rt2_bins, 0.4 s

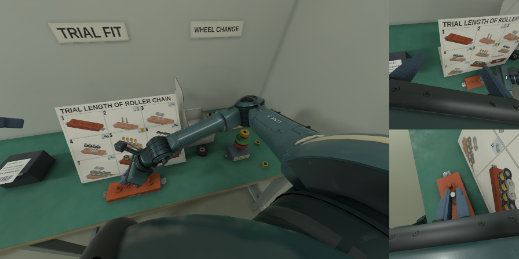R 417 70 73, 28 65 -70, 92 -39 1, 10. L 512 244 333, 56 -43 -71, -61 -80 1, 110. Base. Head -29 42. Camera 103 -40 509, 65 -35 -67, -48 -88 0

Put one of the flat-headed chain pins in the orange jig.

0 125 129 115 129 130 128 254 128 128 128 128 128 128 0 128 128 128 128 128
